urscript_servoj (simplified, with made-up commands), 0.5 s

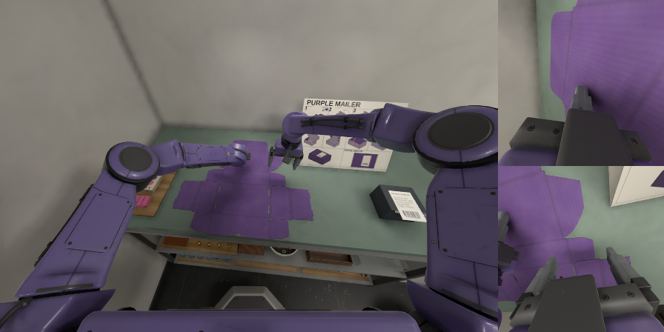R joints 122 18 39 81 -30 -66 61, 590 -139 940, 8 6 -100, -10 -99 -7, 94. L joints 99 6 48 67 -106 -42 5, 710 34 868, 69 -7 -72, -71 7 -70, 0. Torso joints 742. Base. Head 0 49. Camera 127 0 1455, 66 0 -75, 0 -100 0
right: servoj([2.1292, 0.3185, 0.6791, 1.4122, -0.5305, -1.1570, 1.0731])
right: rq_move(0)
left: servoj([1.7320, 0.0983, 0.8408, 1.1750, -1.8500, -0.7413, 0.0902])
left: rq_move(255)
set_torso([0.742])
set_base([0.000, 0.000, 0.0000])
set_head([0.0008, 0.8497])

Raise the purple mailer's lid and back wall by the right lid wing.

right: servoj([2.0268, 0.2837, 0.7088, 1.2690, -0.4929, -1.2177, 0.9791])
right: rq_move(46)
left: servoj([1.7853, 0.1678, 0.8363, 1.3895, -1.9458, -0.8186, 0.2649])
set_base([0.000, 0.000, 0.0003])
